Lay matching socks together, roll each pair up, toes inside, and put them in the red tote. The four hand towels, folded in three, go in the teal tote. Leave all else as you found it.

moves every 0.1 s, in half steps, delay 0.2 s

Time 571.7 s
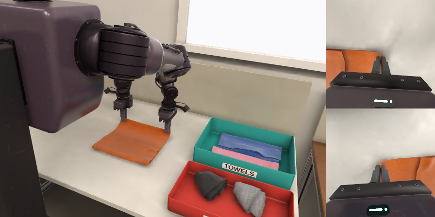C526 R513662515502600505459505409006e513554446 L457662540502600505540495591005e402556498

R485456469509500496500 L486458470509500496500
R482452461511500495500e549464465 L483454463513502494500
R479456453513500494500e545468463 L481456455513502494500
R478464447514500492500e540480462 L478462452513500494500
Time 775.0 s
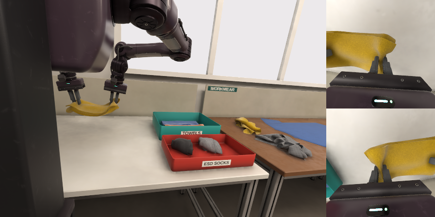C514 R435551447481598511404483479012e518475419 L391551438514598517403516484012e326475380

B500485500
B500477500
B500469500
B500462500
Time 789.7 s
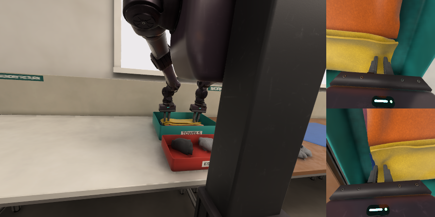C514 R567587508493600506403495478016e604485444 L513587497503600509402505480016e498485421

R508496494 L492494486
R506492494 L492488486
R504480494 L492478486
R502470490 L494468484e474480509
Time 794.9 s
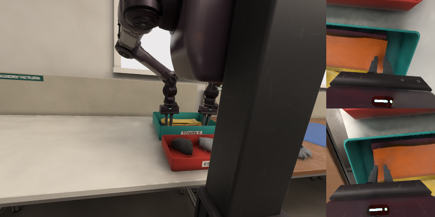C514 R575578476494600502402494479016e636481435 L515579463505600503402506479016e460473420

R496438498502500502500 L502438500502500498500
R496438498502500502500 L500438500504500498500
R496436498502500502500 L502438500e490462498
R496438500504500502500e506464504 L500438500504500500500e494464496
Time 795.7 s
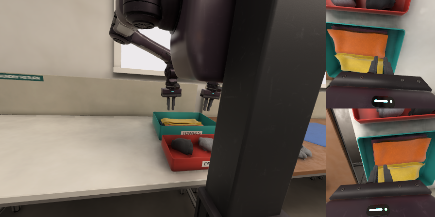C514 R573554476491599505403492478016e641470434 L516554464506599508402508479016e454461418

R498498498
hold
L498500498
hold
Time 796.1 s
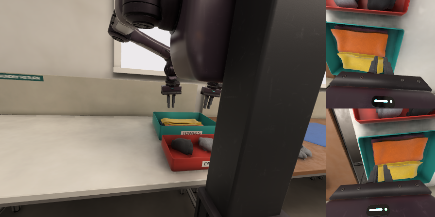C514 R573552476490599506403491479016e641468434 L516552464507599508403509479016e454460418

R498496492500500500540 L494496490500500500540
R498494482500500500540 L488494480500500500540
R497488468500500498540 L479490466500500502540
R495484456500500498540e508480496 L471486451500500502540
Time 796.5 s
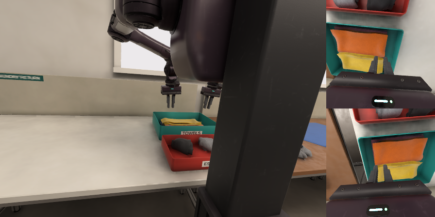C514 R573552475490599505403491479016e641468434 L516552463507599508403509479016e453460418

R495482452500500500540e510476494 L467482445500500500540
R495482450500500500539e508484494 L465482443500500500540
R495484448500500498500e506482496 L465482443500500500540
R497484450e506482496 L465484443500500500534
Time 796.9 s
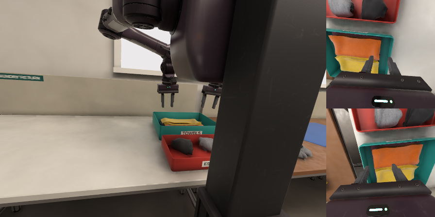C514 R573548465491599505403492478080e645464432 L509548451506599509402508479056e443458411

R495482450e506484498 L465484443500500502500
R495482450 L465484443
R497484456 L471486449
R499488464 L479490462
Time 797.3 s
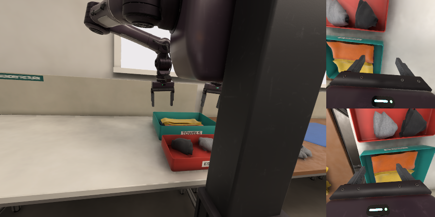C514 R572545455491599506403493478090e646461431 L502545440505599509402507479090e436456406

R499492478498500498500e496482504 L487492476
R500498492
R500500498 L498500498
hold
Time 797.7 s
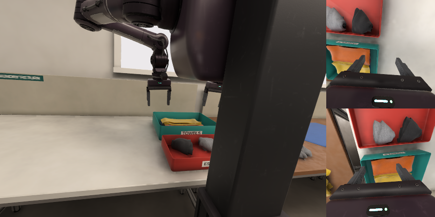C514 R572543449492600505403493479090e647458430 L498543433505599509402507479090e430455399

hold
hold
hold
R500498496
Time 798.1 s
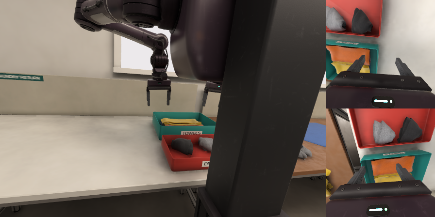C514 R572543449492600505403493479090e647458430 L498543434505600508402507479090e430455399

hold
hold
hold
B495500500
B486500500
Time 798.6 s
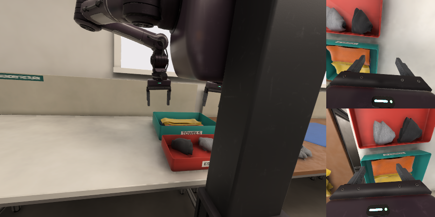C514 R572543449492600505403493479090e647458430 L498543434505600508402507479090e430455399

B476500500
B467500500
B458500500
B450500500
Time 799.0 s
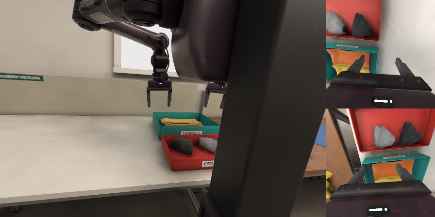C514 R573543442492600504403493479090e648458424 L500544427505600508402507479090e431455394

B444500500
B440500499
B436500499
B434500500
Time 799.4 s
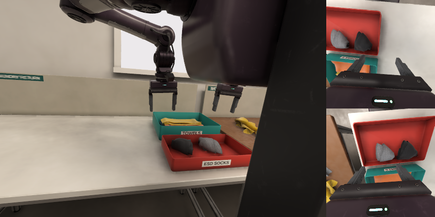C514 R579543416492600505403493479090e654458397 L505543401505599509402507479090e437455367

B433500500
B434500500
B436500500
R498500500 B439500500
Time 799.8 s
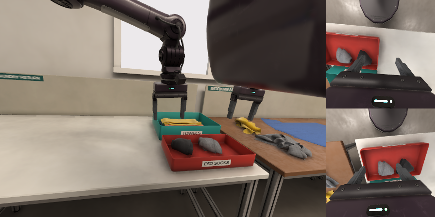C514 R584543391492600505402493479090e659458375 L511543375505599509402507480090e441455345

L500500500 B444500499
B451500499
B459500500
B467500500
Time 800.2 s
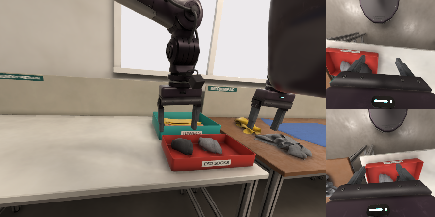C514 R590543365492600505402493479090e664458349 L516543350505599509402507480090e447455319

B476500500
B485500500
hold
hold
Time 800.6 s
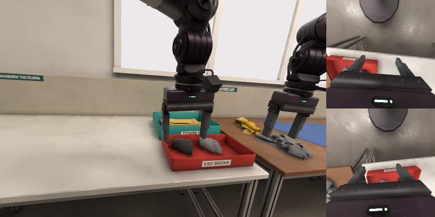C514 R593543352492600505402493479090e667458334 L519543337505599509402507480090e450456304

B500500500
hold
hold
hold
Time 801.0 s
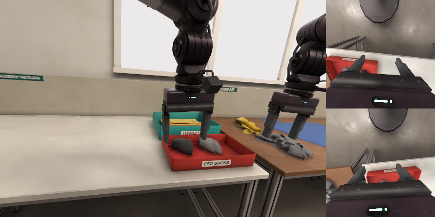C514 R592544352492600504402493479090e667458332 L519544337505600508402507480090e451456303

hold
hold
hold
hold
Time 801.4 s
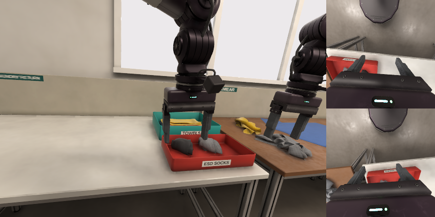C514 R593543351492600505402493479090e668458332 L519543336505599509402507480090e451455302

hold
hold
hold
hold
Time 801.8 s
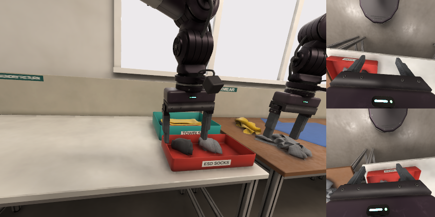C514 R593543351492600505402493479090e667458332 L519543336505600508402507480090e451455302

hold
hold
hold
hold
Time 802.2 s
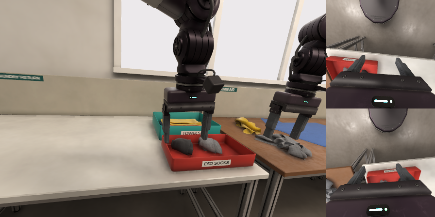C514 R593543351492600505402493479090e668458332 L519543336505599509402507480090e451455302

done
